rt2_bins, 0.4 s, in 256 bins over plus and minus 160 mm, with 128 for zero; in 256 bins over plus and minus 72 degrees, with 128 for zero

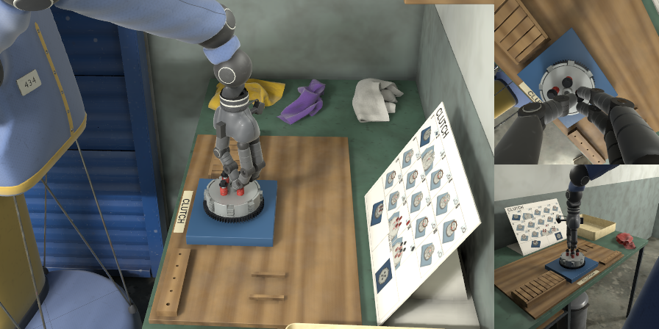R 673 -111 931, 0 0 -100, 87 -50 0, 0, tips 0 -10 176, 15 10 177, -15 10 178. Base. Camera 1049 -1318 1805, -23 80 -56, 96 26 -3

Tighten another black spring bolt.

0 131 129 128 128 128 54 255 128 128 128 128 128 128 128 128 128 128 128 128
